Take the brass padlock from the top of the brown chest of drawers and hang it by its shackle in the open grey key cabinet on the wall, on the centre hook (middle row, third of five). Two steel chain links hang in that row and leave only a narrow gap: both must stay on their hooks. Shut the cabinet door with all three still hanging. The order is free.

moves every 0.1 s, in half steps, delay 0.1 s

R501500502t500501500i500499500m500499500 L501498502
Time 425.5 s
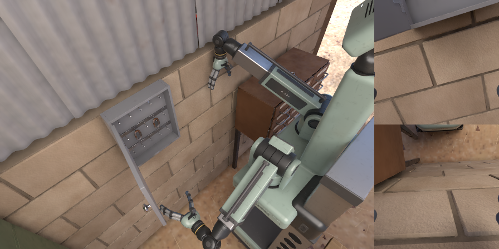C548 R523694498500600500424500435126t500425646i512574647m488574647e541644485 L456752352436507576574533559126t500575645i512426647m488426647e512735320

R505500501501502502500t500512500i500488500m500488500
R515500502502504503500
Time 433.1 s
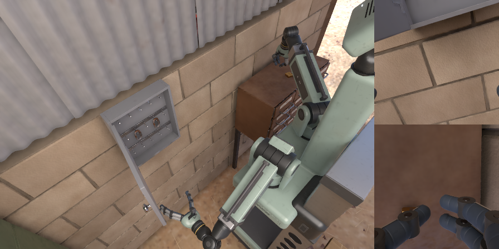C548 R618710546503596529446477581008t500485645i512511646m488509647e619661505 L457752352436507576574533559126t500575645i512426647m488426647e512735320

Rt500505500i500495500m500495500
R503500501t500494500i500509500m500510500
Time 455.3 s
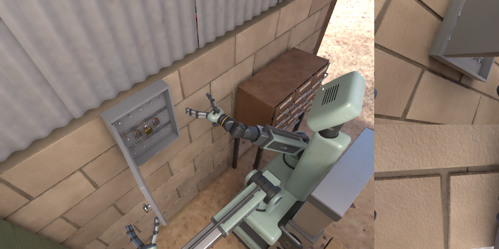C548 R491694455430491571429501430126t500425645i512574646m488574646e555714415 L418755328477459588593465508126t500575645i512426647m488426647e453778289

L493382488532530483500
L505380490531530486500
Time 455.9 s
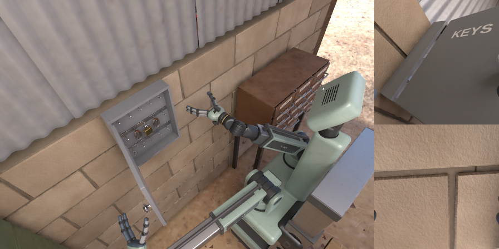C548 R492694457431490572428501431126t500425645i512574646m488574646e555713416 L419724324494438578585455471126t500575645i512426647m488426647e444763290

L537396491525538494500
L544402495523540495500
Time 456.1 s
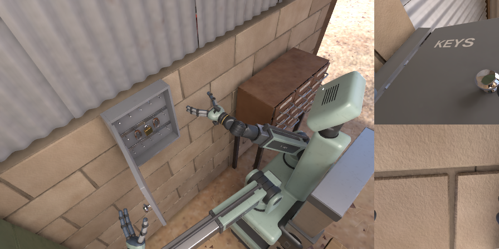C548 R492694457431490572428501431126t500425645i512574646m488574646e555713416 L422714323501432573579456457126t500575645i512426647m488426647e443758292

L552408501520540497500
L567430518516532500500
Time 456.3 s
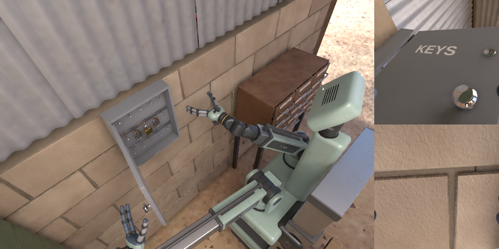C548 R492694457431490572428501431126t500425645i512574646m488574646e555713416 L426706322509427568573458445126t500575645i512426647m488426647e442753293

L578452532512524500500
L581476544
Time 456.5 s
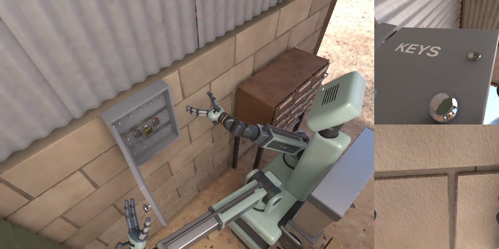C548 R492694457431490572428501431126t500425645i512574646m488574646e555713416 L432700323515424563567461437126t500575645i512426647m488426647e443749297

L575490550503506501500
L569496556
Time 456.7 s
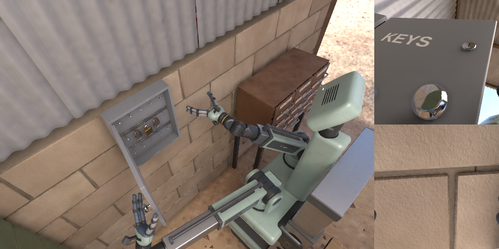C548 R492694457431490572428501431126t500425645i512574646m488574646e555713416 L439698327517423561564462433126t500575645i512426647m488426647e449748302

L567498564499500503500
L570498577
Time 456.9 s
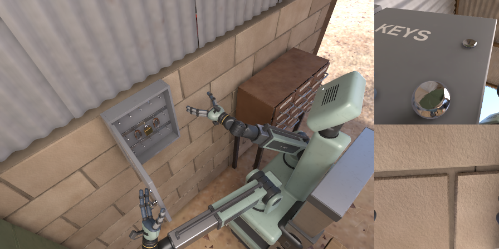C548 R492694457431490572428501431126t500425645i512574646m488574646e555713416 L445698332518423561564462433126t500575645i512426647m488426646e455748306

L570500588
L567500602499498503500
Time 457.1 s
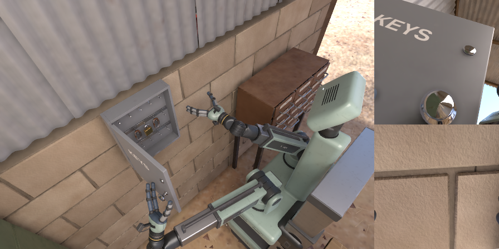C548 R492694457431490572428501431126t500425645i512574646m488574646e555713416 L451698339518423561564463433126t500575645i512426647m488426647e461748312

L560498613
L546498622498498501500
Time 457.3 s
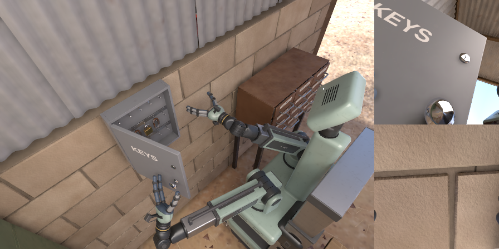C548 R492694457431490572428501431126t500425645i512574646m488574646e555713416 L457698348518423561565463434126t500575645i512426647m488426647e467748320

L534498625498496501500
L519498627
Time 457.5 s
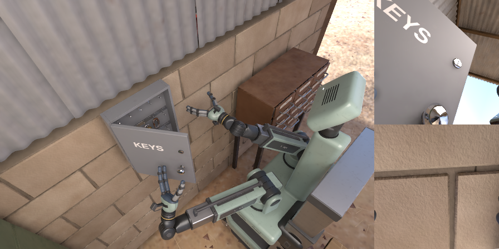C548 R492694457431490572428501431126t500425645i512574646m488574646e555713416 L461698359518423561566463434126t500575645i512426647m488426647e472748329

L505500628499494503500
L492500622499492503500
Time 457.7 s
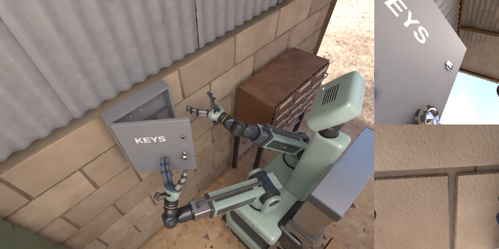C548 R492694457431490572428501431126t500425645i512574646m488574646e555713416 L463698370517423561567463435126t500575645i512426647m488426647e475748338

L483500611498492501500
L479498592500492500500
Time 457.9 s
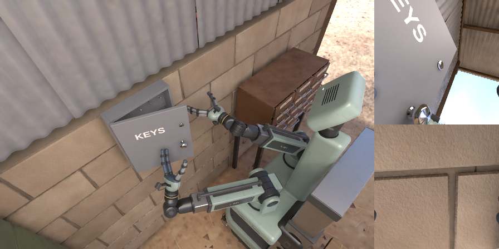C548 R492694457431490572428501431126t500425645i512574646m488574646e555713416 L462698380517423562569464437126t500575645i512426647m488426647e476749347

L478498575500494500500
L478500560500494500500
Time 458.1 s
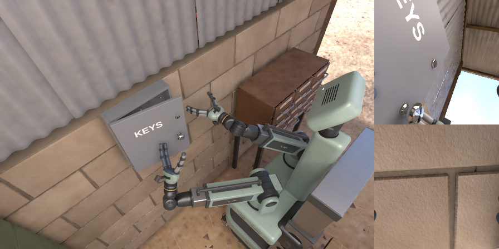C548 R492694457431490572428501431126t500425645i512574646m488574646e555713416 L460698388515423562570464438126t500575645i512426647m488426647e475749353

L481500549
L485500540498496501500
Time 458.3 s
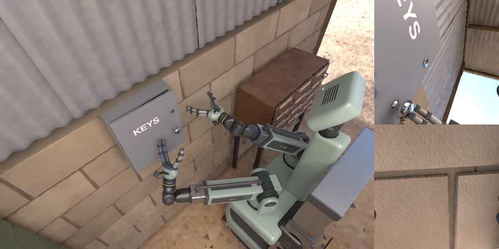C548 R492694457431490572428501431126t500425645i512574646m488574646e555713416 L458698393515423562571465439126t500575645i512426647m488426647e474749358

L487498529
L498498508
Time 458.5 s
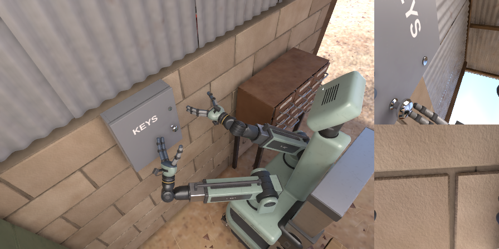C548 R492694457431490572428501431126t500425645i512574646m488574646e555713416 L456698397514423562572465440126t500575645i512426647m488426647e473749361

L508498486499502498500
L522496456499504498500
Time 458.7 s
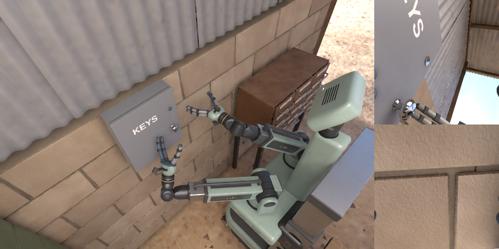C548 R492694457431490572428501431126t500425645i512574646m488574646e555713416 L456698397514423563572464440126t500575645i512427647m488426647e472749361

L532496429499506498500
L533498412500508500500
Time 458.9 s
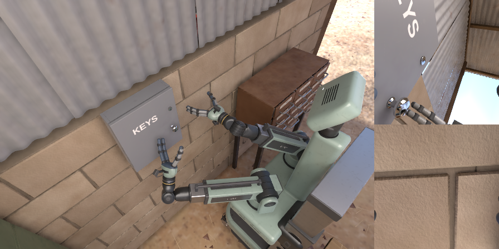C548 R492694457431490572428501431126t500425645i512574646m488574646e555713416 L458698393514423563571464439126t500575645i512426647m488426647e473749359

L529498410500508500500
L519498427500506500500
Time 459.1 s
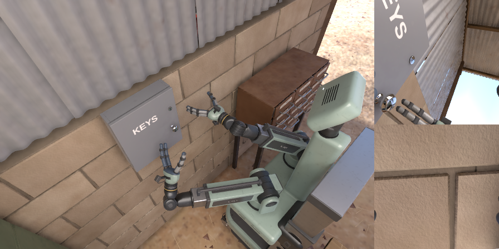C548 R492694457431490572428501431126t500425645i512574646m488574646e555713416 L461698385516423562569463438126t500575645i512426647m488426647e476748353

L511498449500504500500
L505498474
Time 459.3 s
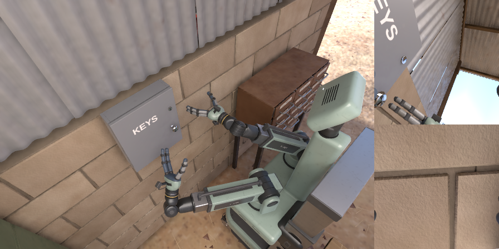C548 R492694457431490572428501431126t500425645i512574646m488574646e555713416 L463698378516423562568463437126t500575645i512426647m488426647e476748347

hold
hold
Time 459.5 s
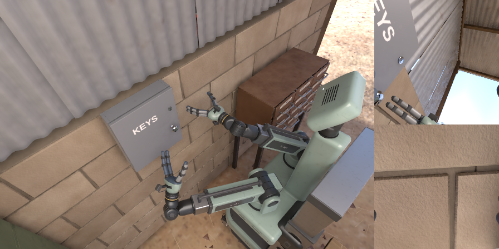C548 R492694457431490572428501431126t500425645i512574646m488574646e555713416 L463698376517424562568463436126t500575645i512426647m488426647e476748345

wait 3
L500496504
hold
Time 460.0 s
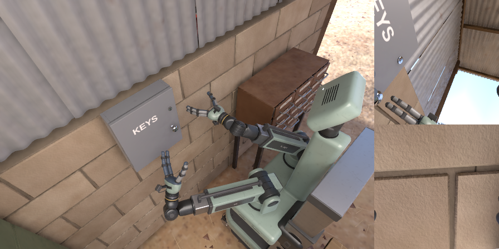C548 R492694457431490572428501431126t500425645i512574646m488574646e555713416 L463698375517423562568463436126t500575645i512426647m488426647e476748345

hold
hold
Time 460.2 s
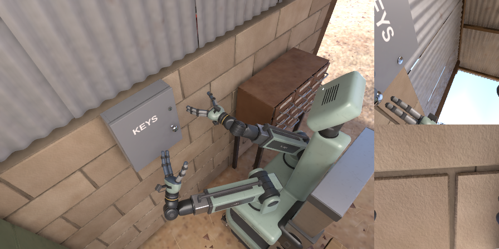C548 R492694457431490572428501431126t500425645i512574646m488574646e555713416 L463698376517423562568463436126t500575645i512426647m488426647e476748345

hold
hold
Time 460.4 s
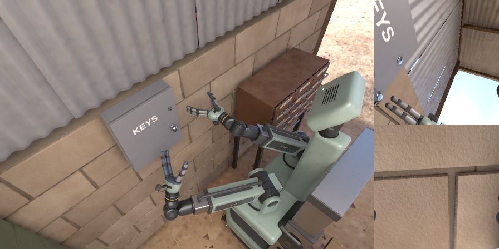C548 R492694457431490572428501431126t500425645i512574646m488574646e555713416 L463698376517423562568463436126t500575645i512426647m488426647e476748345

hold
hold
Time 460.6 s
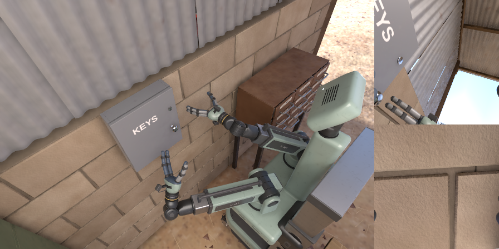C548 R492694457431490572428501431126t500425645i512574646m488574646e555713416 L463698376517423562568463436126t500575645i512426647m488426647e476748345

hold
hold
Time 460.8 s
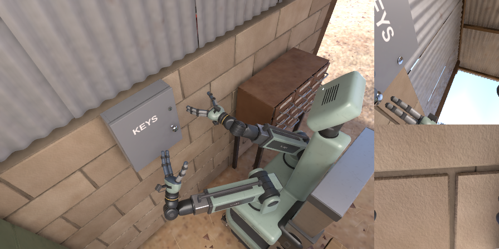C548 R492694457431490572428501431126t500425645i512574646m488574646e555713416 L463698376517423562568463436126t500575645i512426647m488426647e476748345

done
